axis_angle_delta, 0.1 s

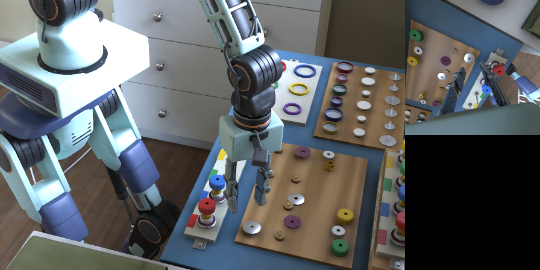R 507 -14 82, 0 0 -100, -49 -87 0, 43. Base. Camera 949 -699 873, -49 61 -62, 78 63 0

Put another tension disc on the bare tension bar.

position: 1.2 -0.3 -1.1; rotation: 0.00 0.00 1.00 22.0
base: 0.0 0.0 0.0
